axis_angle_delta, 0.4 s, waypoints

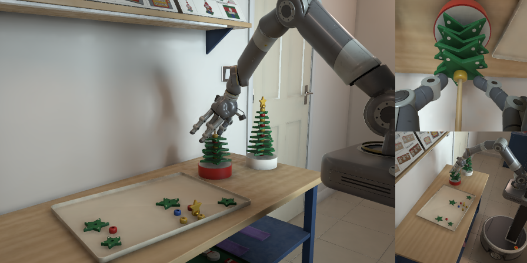R 770 1 195, 47 6 -88, -14 99 -1, 42, tips 0 -34 176, 30 112 167, 0 31 178, -30 111 167. Base. Camera -318 916 482, 78 -59 -20, -60 -80 -1

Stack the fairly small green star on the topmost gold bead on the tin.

position: -0.7 -0.1 1.0; gripper: 5.2; thumb: 0.0 -0.5 0.0; index: 0.0 1.3 -0.9; middle: 0.0 0.6 0.0; ring: 0.0 1.3 -0.9
base: 0.0 0.0 0.0
